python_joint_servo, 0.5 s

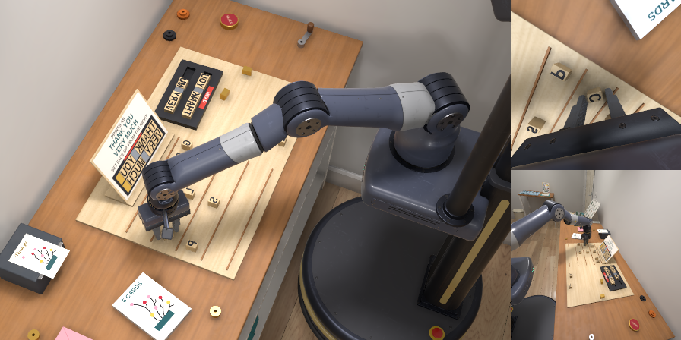R joints -40 78 31 0 71 -99, 567 425 31, 0 0 -100, 66 75 0, 36. Torso joints 531. Base. Camera 114 1168 1617, 17 -52 -84, -93 -37 4
arm.servo_j([-0.696, 1.360, 0.533, 0.003, 1.242, -1.722])
arm.gripper.move(0.036)
torso.move(0.531)
base.move(0.000, 0.000, 0.000)

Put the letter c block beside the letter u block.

arm.servo_j([-0.696, 1.361, 0.532, 0.003, 1.244, -1.722])
arm.gripper.move(0.015)
